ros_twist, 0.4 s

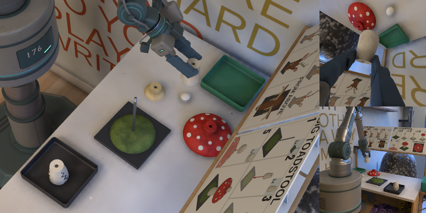R 605 206 242, 65 37 -66, -50 87 0, 43. Camera 997 -574 1317, -29 46 -84, 77 63 8

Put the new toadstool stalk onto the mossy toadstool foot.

twist: {linear: {x: -0.071, y: -0.244, z: 0.126}, angular: {x: 0.01, y: 0.02, z: -0.63}}
gripper: {position: 0.037}
